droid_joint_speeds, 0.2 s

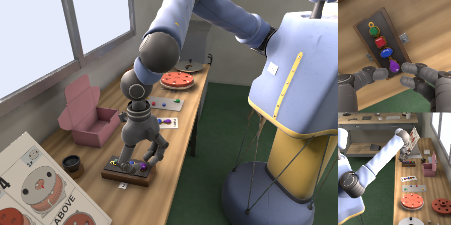R joints 118 -9 -119 69 -68 37 -38, 827 237 871, 0 0 -100, -90 -44 0, 24, tips 0 -24 159, 15 23 160, -15 22 160. Torso joints 468. Base. Camera 912 733 1361, -27 -81 -52, -95 32 0

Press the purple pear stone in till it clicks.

[0.05, 0.06, 0.03, 0.11, -0.02, 0.00, 0.00, 0.84, 0.000, 0.000, 0.000, 0.000, 0.000, 0.000, 0.000, 0.000, 0.000, 0.000, 0.000, 0.000, 0.00]
